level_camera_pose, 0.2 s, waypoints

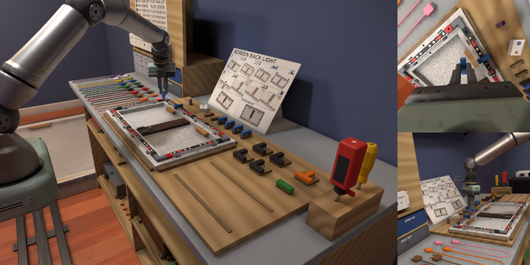R -155 381 1201, 0 99 10, 100 0 2, 13. Camera 502, 0 44 90, 100 0 0
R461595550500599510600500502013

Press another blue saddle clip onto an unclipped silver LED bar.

R447597555498599510596500527000
